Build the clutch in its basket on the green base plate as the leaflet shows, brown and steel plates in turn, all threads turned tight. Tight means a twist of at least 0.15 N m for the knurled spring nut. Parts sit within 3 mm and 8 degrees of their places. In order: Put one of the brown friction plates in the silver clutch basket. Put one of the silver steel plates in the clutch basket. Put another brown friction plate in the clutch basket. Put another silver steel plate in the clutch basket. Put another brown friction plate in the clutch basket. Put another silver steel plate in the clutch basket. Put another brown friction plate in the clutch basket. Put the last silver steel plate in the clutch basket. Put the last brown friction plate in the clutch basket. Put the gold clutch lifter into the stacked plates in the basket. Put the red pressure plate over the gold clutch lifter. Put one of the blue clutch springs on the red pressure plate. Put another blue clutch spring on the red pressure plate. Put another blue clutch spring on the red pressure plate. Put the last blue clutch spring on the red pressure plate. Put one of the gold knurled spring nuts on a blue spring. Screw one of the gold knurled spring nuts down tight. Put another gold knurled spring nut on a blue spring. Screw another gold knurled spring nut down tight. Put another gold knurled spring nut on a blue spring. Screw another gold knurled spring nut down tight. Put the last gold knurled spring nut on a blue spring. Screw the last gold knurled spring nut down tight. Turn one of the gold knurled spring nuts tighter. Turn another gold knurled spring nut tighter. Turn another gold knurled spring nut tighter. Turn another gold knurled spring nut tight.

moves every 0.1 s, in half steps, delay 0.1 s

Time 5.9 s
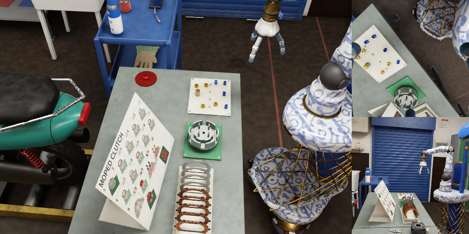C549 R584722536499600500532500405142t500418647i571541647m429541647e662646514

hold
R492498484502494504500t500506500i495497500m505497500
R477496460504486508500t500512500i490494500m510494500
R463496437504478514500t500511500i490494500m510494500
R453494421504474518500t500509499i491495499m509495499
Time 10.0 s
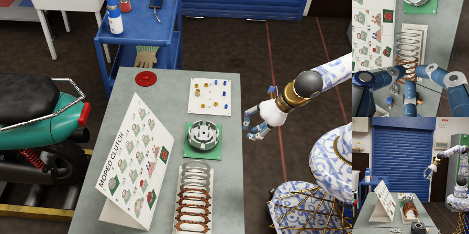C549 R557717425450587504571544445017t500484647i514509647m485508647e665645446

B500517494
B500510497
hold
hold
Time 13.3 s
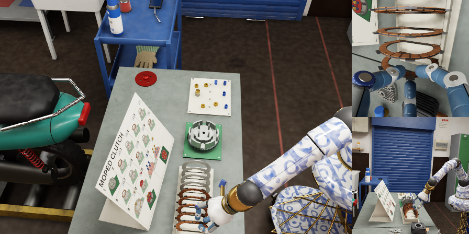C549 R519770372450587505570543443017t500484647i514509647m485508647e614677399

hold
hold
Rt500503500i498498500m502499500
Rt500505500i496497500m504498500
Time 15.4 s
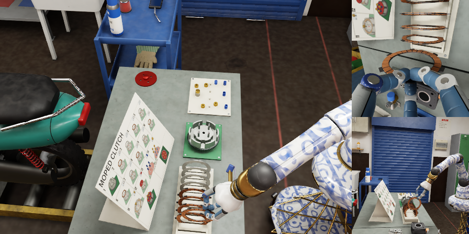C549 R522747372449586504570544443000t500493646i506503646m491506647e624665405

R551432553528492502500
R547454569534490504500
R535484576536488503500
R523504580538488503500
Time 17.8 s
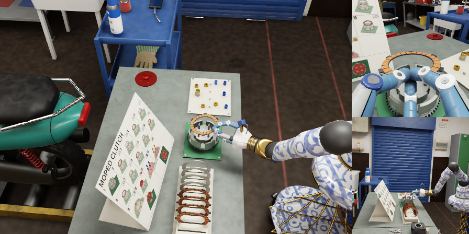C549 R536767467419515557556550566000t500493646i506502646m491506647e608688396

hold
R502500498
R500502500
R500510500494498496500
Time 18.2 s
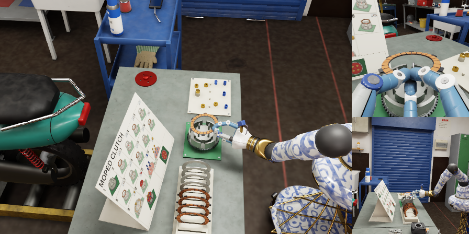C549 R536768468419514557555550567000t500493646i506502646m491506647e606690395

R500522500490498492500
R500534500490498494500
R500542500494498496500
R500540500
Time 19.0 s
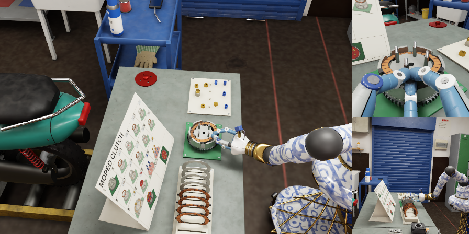C549 R535780468419521555557551565000t500493646i506502646m491506647e601696397

hold
R500500500
hold
R500500500498500498500t500507496i490495494m511493493
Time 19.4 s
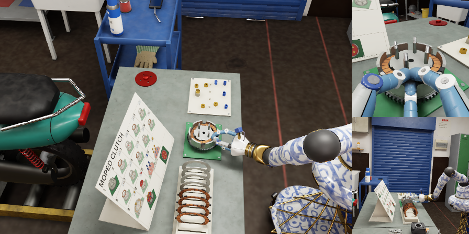C549 R536782468419521554557551565000t500493646i506502646m491506647e601698397

R500498500494500492500t500502499i497498498m504498498
R500498500490500486500t500499500i501500500m499500500
R500498500486500480500t500499500i501501500m499500500
R500498500484500478500t500498500i501501500m499501500
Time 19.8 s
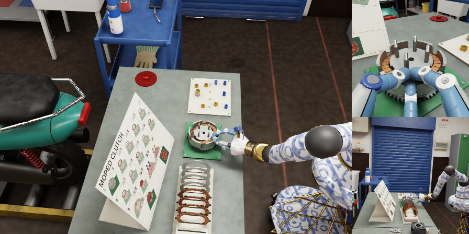C549 R536782468420527553559551563003t500492646i507503646m490506647e602694399

R500498500484500480500t500498500i502501500m498501500
R502496498488500482500t500495500i505503500m496502499
R506492494492500488500t500494500i506504500m495502499
R512490492494500492500i505504500m495502499
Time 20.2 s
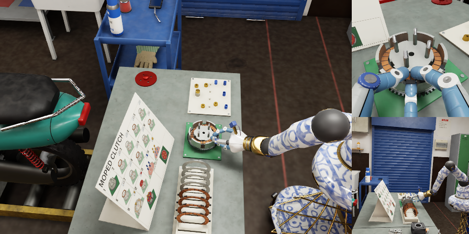C549 R536782468425544550566548558009t500488646i510504646m487508647e605683405

R516494488
R520492486496500496500t500499500m499500500
R522472480494502498500m502499500
R522454476490506498500
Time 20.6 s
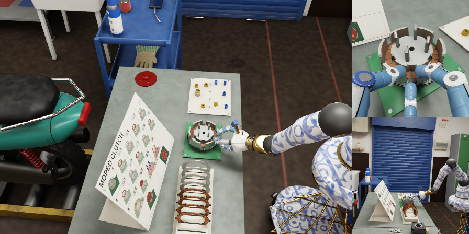C549 R538781466427548549568547556019t500484646i514508646m483510646e609679405

R508458472482510498500m502499500
R494472470472514498500
R486482470468518498500
R486484470468518498500
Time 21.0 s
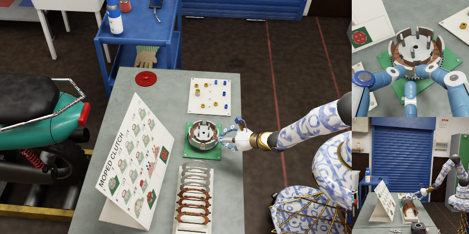C549 R541773460431555546572553545018t500484646i514508646m485509646e618668407

R484484470468518498500
R486484472466518498500
R486484472466518498500
R486484472466518496500
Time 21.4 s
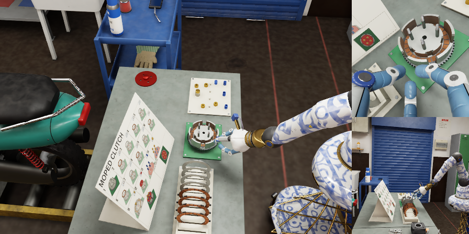C549 R538770453437567540577560521018t500484646i514508646m485509646e623664408

R486484472468518496500
R486486470468516498500
R486486472468516498500
R486484474466518498500e504504490
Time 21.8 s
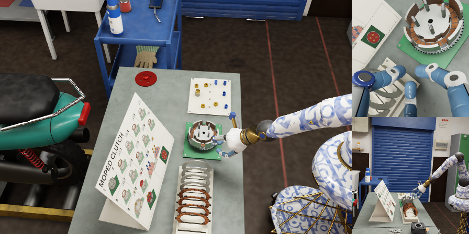C549 R536768447443575532579561499018t500484646i514508646m485509646e626664405

R486484472466518498500e502502496
R486484472468518498500e500500502
R486486472468516498500e496498506
R488486474468518498500e494498510
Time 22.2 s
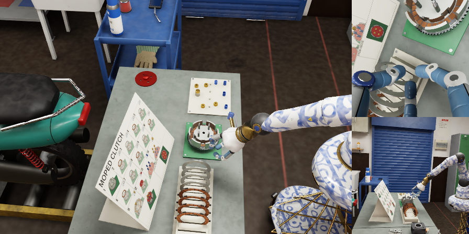C549 R533764440447583518578556471018t500484646i514508646m485509646e626664403

R486486474468518498500e494498512
R486490474468516498500e492500512
R484500480476512498500e486504512
R484510486482508500500e482508510
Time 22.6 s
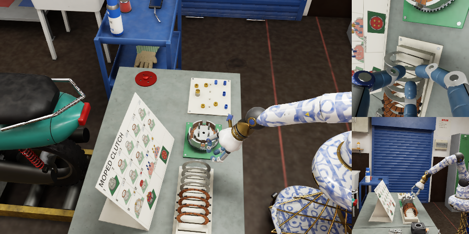C549 R530762434450586504574545450018t500484646i514508646m485509646e625664405

R490508492e488506506
Re496502504
R500500500
hold
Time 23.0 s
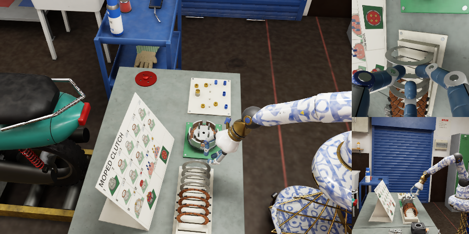C549 R528763432450586499572541444018t500484646i515508646m485509646e622665406

hold
Re500486526
Re503476550
Re503476558
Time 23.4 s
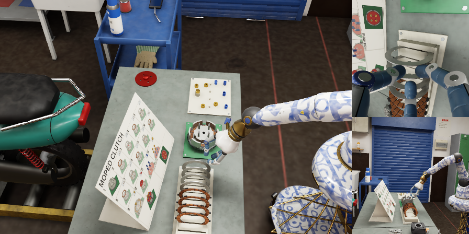C549 R528764432450586499572541444018t500484646i514508646m485509646e622664408

Re503482554
R500498498e503486550
Re501488546
Re501490540
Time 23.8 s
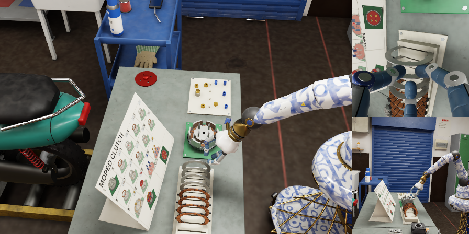C549 R528763432450586499572541444018t500484646i515508646m485509646e623660420

hold
hold
hold
hold
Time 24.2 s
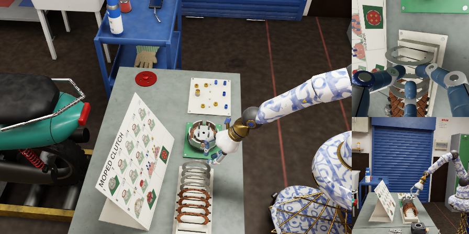C549 R528763432450586499572541444018t500484646i514508646m485509646e623659425

R488518502
R476536502498502502500
R472540502
R480530500e474522492
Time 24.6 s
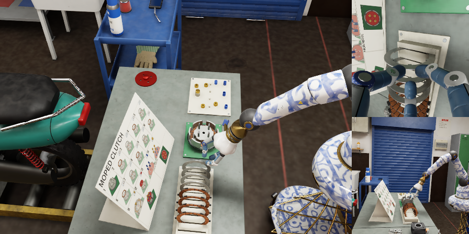C549 R525767432449586499571541443018t500484646i515508646m485509646e619662425

R490516498
hold
hold
hold
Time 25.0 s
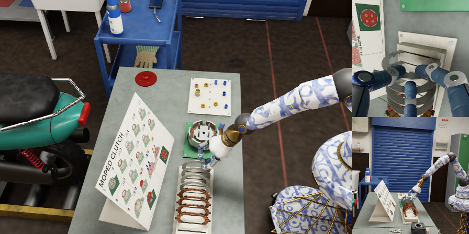C549 R522771432449586499571541443018t500484646i515508646m485509646e616665424

Rt500502500i498499500m502499500
Rt500504500i496498500m504498500
Rt500504500m504498500
Rt500504500i496498500m504497500
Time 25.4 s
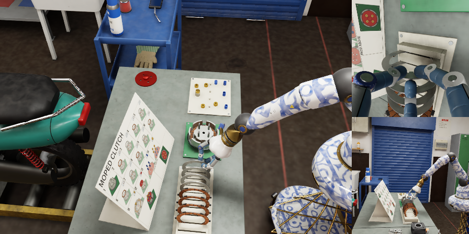C549 R522771432449586499571541443012t500486646i512507646m488508646e616665424

Rt500504500i496498500m504497500
Rt500504500i496498500m504497500
Rt500504500i496498500m502499500
Rt500499500i496497500m500500499
Rt500501500i497498500m502499499
